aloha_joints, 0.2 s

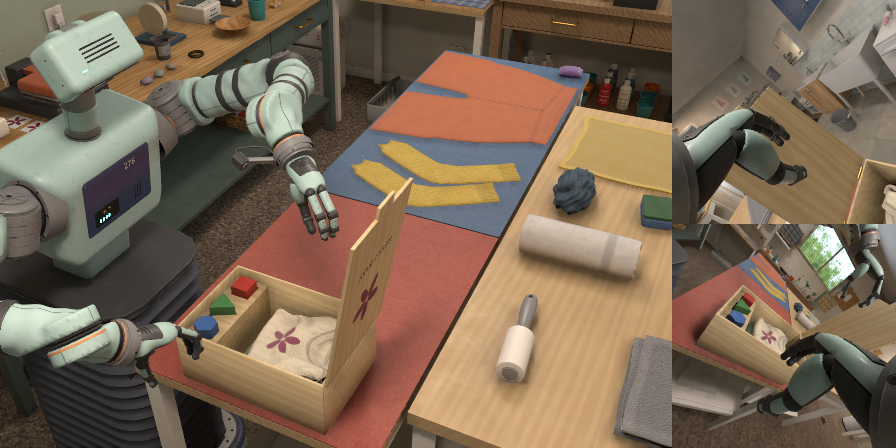R joints 94 99 -84 102 163 -66 -44, 476 -309 192, 6 16 -98, 34 92 17, 60, tips 12 3 105, 17 76 105, 3 76 105. L joints 117 38 -74 79 86 -61 64, 614 -83 342, 34 -21 -92, -77 49 -40, 41, tips 13 -13 105, 18 -66 105, 4 -67 105. Torso joints 219. Base. Camera 1074 -869 1004, -39 71 -58, 89 46 -3
[2.047, 0.657, -1.296, 1.379, 1.504, -1.062, 1.123, 0.51, 0.013, -0.013, 0.105, 0.018, -0.066, 0.105, 0.004, -0.067, 0.105, 1.635, 1.721, -1.469, 1.776, 2.851, -1.145, -0.770, 0.74, 0.012, 0.003, 0.105, 0.017, 0.076, 0.105, 0.003, 0.076, 0.105, 0.219, 0.000, 0.000, 0.000]

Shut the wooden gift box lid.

[2.073, 0.641, -1.286, 1.327, 1.465, -1.063, 1.155, 0.52, 0.013, -0.012, 0.105, 0.018, -0.066, 0.105, 0.004, -0.066, 0.105, 1.635, 1.721, -1.469, 1.776, 2.851, -1.145, -0.770, 0.75, 0.012, 0.003, 0.105, 0.017, 0.076, 0.105, 0.003, 0.076, 0.105, 0.219, 0.000, 0.000, 0.000]
